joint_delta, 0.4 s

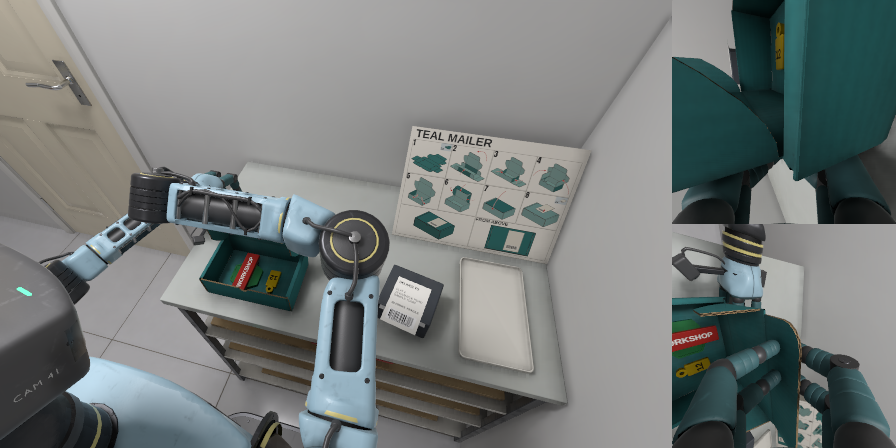R joints 104 0 -86 93 59 -96 91, 500 98 1032, 71 -1 -70, 70 0 71, 3, tips 19 -11 128, 19 8 128, -19 9 128, -19 -11 129. L joints 45 38 -45 74 116 -71 -79, 539 100 843, 0 -91 -42, 0 42 -91, 0, tips 19 7 131, 19 -6 131, -19 -7 131, -19 6 131. Torso joints 605. Base. Camera 77 -254 1548, 61 17 -78, 25 -97 -1

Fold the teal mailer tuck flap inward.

R510499450573406488579497t500506498i500492497m500492496r500514494 L500500500501500500500500t500494497i500510495m500511495r500490495 B500500500
